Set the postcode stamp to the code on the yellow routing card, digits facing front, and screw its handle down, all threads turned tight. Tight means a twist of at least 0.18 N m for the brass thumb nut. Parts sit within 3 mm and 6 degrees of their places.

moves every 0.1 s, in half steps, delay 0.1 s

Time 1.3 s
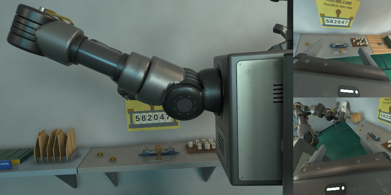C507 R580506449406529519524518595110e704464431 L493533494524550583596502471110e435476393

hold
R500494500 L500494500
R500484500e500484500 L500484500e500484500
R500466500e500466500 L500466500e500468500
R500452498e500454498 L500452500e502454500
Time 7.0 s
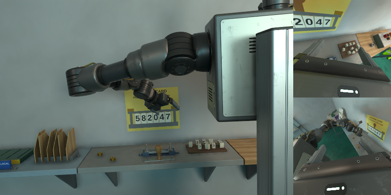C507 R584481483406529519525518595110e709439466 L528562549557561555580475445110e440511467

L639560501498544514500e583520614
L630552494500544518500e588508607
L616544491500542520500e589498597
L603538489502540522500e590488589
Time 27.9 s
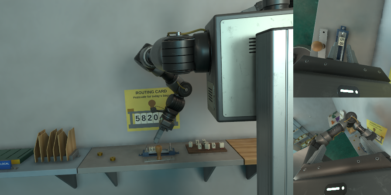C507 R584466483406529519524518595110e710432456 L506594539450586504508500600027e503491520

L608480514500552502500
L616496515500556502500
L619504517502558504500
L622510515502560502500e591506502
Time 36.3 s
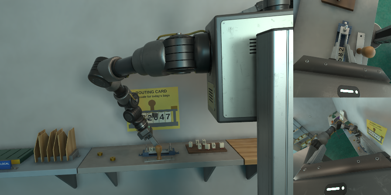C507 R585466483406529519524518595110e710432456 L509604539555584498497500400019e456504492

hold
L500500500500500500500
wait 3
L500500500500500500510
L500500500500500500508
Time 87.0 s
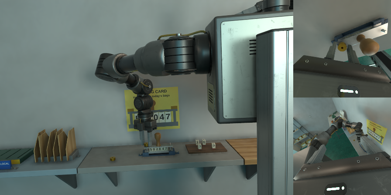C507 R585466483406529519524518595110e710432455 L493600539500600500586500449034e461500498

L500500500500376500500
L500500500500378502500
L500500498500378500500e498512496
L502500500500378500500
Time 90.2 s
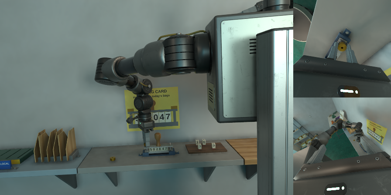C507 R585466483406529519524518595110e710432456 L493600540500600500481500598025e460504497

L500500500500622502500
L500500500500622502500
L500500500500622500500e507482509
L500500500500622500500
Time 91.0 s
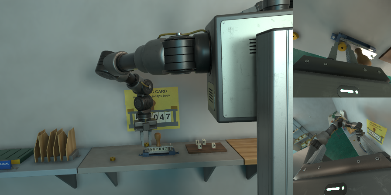C507 R585466483406529519524518595110e710432456 L493600539500600500600500503025e462498499

L500500500500624500500e509486505
L500500500500622500500
L500500500500622500500e502498502
L500500500500622500500e500504500
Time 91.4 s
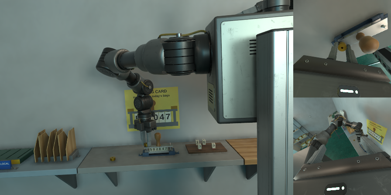C507 R585466483406529519524518595110e710432455 L493600539500600500566500424025e463495500

L500500500500622500500
L500500498500622500500
L500500498500616500510
L500500498500574500509
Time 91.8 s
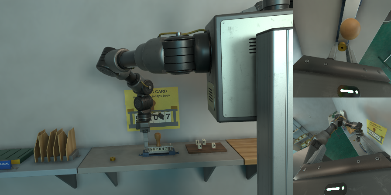C507 R584466483406529519524518595110e710432456 L493600540500600500485500401025e464494500

L500500500500530500500
hold
hold
hold
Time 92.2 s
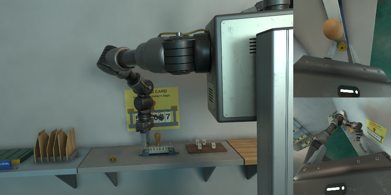C507 R584466483406529519524518595110e710432456 L493600539500600500453500412034e464493501

L500500500500452500500
L500500500500404500500
L500500500500380500500
L500500500500378500500
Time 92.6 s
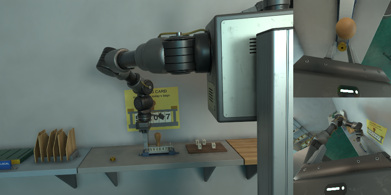C507 R585466483406529519524518595110e710432456 L493600539500600500495500400034e463495500

L500500500500376502500e495514494
L500500500500378500500
L502500500500378500500
L500500500500376500500
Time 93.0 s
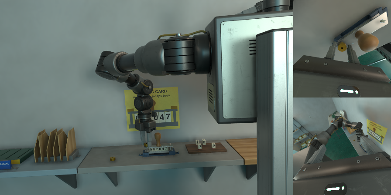C507 R585466483406529519524518595110e710432455 L493600540500600500573500432034e462498499

L500500500500378500500e498514498
L500500498500378500500
L500500500500378500500
L500500498500376500500
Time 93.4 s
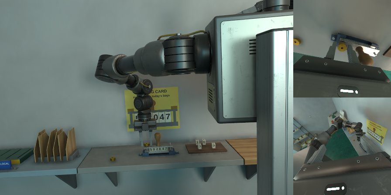C507 R584466483406529519524518595110e710432455 L493600539500600500599500512034e461501498

L500500500500376500500e498510496
L500500500500378500500
L502500502500378500500
L500500498500378500500
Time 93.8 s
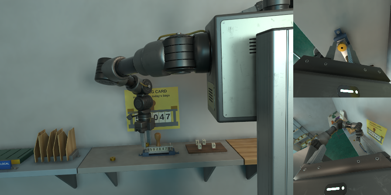C507 R585466483406529519524518595110e710432456 L493600539500600500554500584034e460504497

L500500500500378500500
L500500500500378500500
L500500500498378500500e502510500
L500498500500378500500
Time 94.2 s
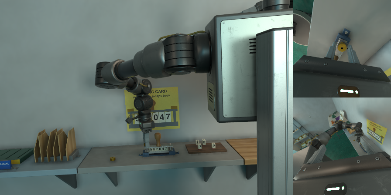C507 R584466483406529519524518595110e710432456 L493600540500600500470500595034e459508495

L502500500500378500500
L500500498500376500500e498498498
L500500500500380500500
L500498500500386500486
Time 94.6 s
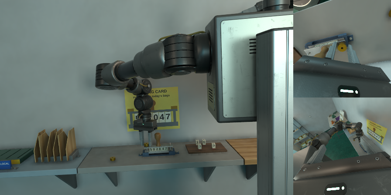C507 R584466483406529519524518595110e710432456 L493600539500600500408500539034e459509495

L502500500500424500500e500504498
L500500500500470500500
hold
hold
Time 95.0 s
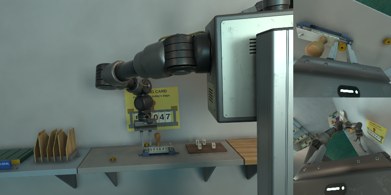C507 R585466483406529519524518595110e710432456 L493600540500600500400500496026e459509495

hold
L500500500500548500490
L500500500500598500500
L500500500500620500500
L500500500500622500500e500482504
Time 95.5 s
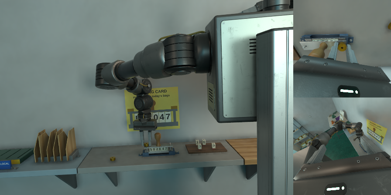C507 R585466483406529519524518595110e710432456 L493600540500600500408500539026e459509495

L500500500500622500500
L500500500500622500500
L498500500500622500500
L498500500500620500500e505486508
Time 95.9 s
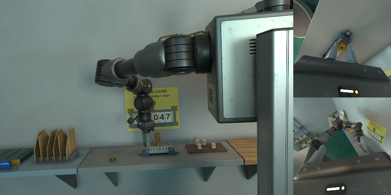C507 R585466483406529519524518595110e710432456 L494600539500600500470500595026e460506496

L500500500500622502500
L500500500500624502500
L500500500500624500500e505482508
L500500500500620500500
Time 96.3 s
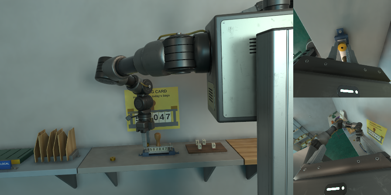C507 R585466483406529519524518595110e710432456 L493600539500600500553500585026e460503497

L500502500500622500500
L500502500500622500500
L500500500500624500500
L500500500500622500500e507480507
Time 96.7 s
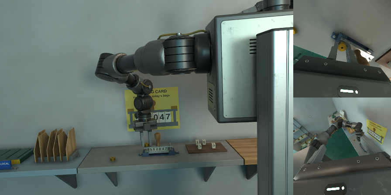C507 R585466483406529519524518595110e710432456 L493600539500600500599500514026e461500498

L500500500500622500500
L500500500500624500500
L500502500500622500500
L500502500500624500500
